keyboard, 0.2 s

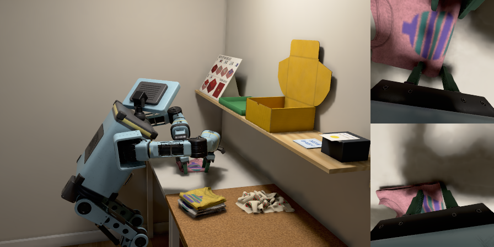R 132 818 2037, -17 98 14, 24 18 -96, 44. L 7 817 2008, 12 97 21, 25 18 -95, 45. Base. Camera 1636, 0 25 97, 100 -1 0

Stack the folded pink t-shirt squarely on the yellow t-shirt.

R> a1 r1 w3 i1 x6 L> w2 i2 x5
